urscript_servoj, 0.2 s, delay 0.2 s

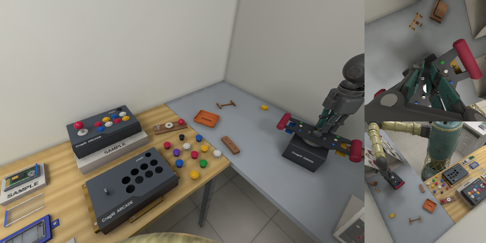R joints 119 53 65 101 100 88 -64, 755 -341 157, 4 -11 -99, -95 -31 -1, 16. Torso joints 518. Base. Camera 131 28 576, 71 26 -65, 34 -94 0
servoj([2.0744, 0.9317, 1.1311, 1.7691, 1.7407, 1.5367, -1.1216])
rq_move(218)
set_torso([0.518])
set_base([0.000, 0.000, 0.0000])

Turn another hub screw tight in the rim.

servoj([2.0974, 0.9520, 1.1403, 1.7997, 1.7583, 1.5775, -0.9575])
set_torso([0.517])
